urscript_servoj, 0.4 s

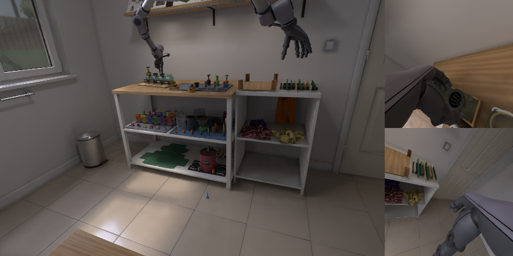R joints -42 67 107 27 -23 42, 354 -517 1130, 0 0 -100, 100 0 0, 96, tips 15 -12 123, 26 105 124, 5 106 125, -16 106 122, -40 102 103. L joints -42 46 69 -4 -31 114, 109 711 988, 0 0 -100, -18 -98 0, 56, tips 15 -11 124, 24 -82 126, 5 -83 126, -11 -40 66, -27 -37 59. Torso joints 783. Base. Camera -536 -1229 1206, 40 84 -37, 89 -45 -6
servoj([-0.7304, 1.1754, 1.8612, 0.4720, -0.4053, 0.7303]) # right
rq_move(0) # right
set_thumb([0.015, -0.012, 0.123]) # right
set_index([0.026, 0.105, 0.124]) # right
set_middle([0.005, 0.106, 0.125]) # right
set_ring([-0.016, 0.106, 0.122]) # right
set_little([-0.040, 0.102, 0.103]) # right
servoj([-0.7297, 0.7988, 1.1987, -0.0735, -0.5427, 1.9890]) # left
rq_move(106) # left
set_thumb([0.015, -0.011, 0.124]) # left
set_index([0.024, -0.082, 0.126]) # left
set_middle([0.005, -0.083, 0.126]) # left
set_ring([-0.011, -0.040, 0.066]) # left
set_little([-0.027, -0.037, 0.059]) # left
set_torso([0.783])
set_base([0.000, 0.000, 0.0000])

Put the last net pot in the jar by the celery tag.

servoj([-0.7324, 1.1780, 1.8604, 0.4689, -0.4033, 0.7350]) # right
servoj([-0.7932, 0.7947, 1.4190, -0.1153, -0.7100, 2.0280]) # left
rq_move(80) # left
set_thumb([0.015, -0.006, 0.124]) # left
set_index([0.024, -0.087, 0.126]) # left
set_middle([0.005, -0.088, 0.126]) # left
